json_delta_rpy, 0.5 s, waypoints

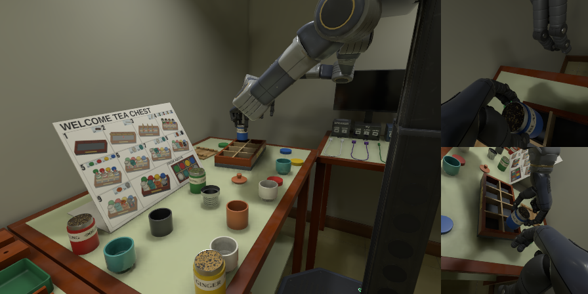R 449 -367 153, 0 0 -100, 38 93 0, 67, tips 15 5 125, 23 88 125, 6 88 125, -10 40 66, -21 39 60. L 511 -201 115, 0 0 -100, -80 60 0, 47, tips 15 -14 124, 24 -76 125, 6 -75 125, -10 -43 56, -22 -42 51. Base. Camera 41 809 368, 48 -82 -30, -87 -50 -3

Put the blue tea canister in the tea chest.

{"right": {"position": {"x": 0.0, "y": 0.1, "z": 0.1}, "thumb": {"thumb_x": 0.1, "thumb_y": -0.1, "thumb_z": -0.1}, "index": {"index_x": 0.0, "index_y": 0.2, "index_z": 0.0}, "middle": {"middle_x": -0.1, "middle_y": -0.2, "middle_z": 0.0}, "ring": {"ring_x": -0.1, "ring_y": -0.1, "ring_z": 0.0}, "little": {"little_x": 0.3, "little_y": 0.0, "little_z": 0.0}}, "left": {"position": {"x": 1.8, "y": 0.0, "z": -24.9}, "rotation": {"roll": -0.3, "pitch": 0.4, "yaw": 0.0}, "grip": 0.33, "thumb": {"thumb_x": 1.4, "thumb_y": -24.8, "thumb_z": -4.9}, "index": {"index_x": -1.5, "index_y": 12.2, "index_z": -2.2}, "middle": {"middle_x": -0.1, "middle_y": 12.1, "middle_z": -3.3}, "ring": {"ring_x": -0.1, "ring_y": -0.2, "ring_z": -0.1}, "little": {"little_x": 0.4, "little_y": 0.0, "little_z": -0.1}}}
